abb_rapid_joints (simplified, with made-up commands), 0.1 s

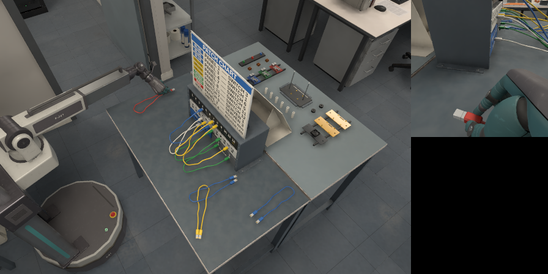R joints -2 81 276 -52 -71 138, 886 -118 56, 58 -20 -79, -33 -95 0, 0, tips 18 38 122, 16 62 122, 7 32 70, -8 28 64, -17 31 56. Torso joints 704. Base. Camera 26 -1199 1400, 44 40 -80, 67 -74 0
MoveAbsJ [-2.4,81.0,275.5,-51.6,-70.7,138.0], v10, fine, tool0;
g_MoveTo 0.0;
Set_thumb [17.8,38.0,122.3];
Set_index [16.4,61.6,122.1];
Set_middle [6.8,32.1,70.1];
Set_ring [-7.7,28.3,64.3];
Set_little [-17.1,31.0,56.1];
Set_torso [703.8];
Set_base [0.0,0.0,0.0];

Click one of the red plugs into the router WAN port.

MoveAbsJ [-2.1,81.1,269.8,-51.7,-71.3,138.4], v300, fine, tool0;
Set_thumb [19.3,54.1,115.9];
Set_index [18.2,46.7,118.1];
Set_middle [6.7,32.1,70.4];
Set_ring [-7.8,28.8,62.7];
Set_little [-16.6,30.8,57.1];
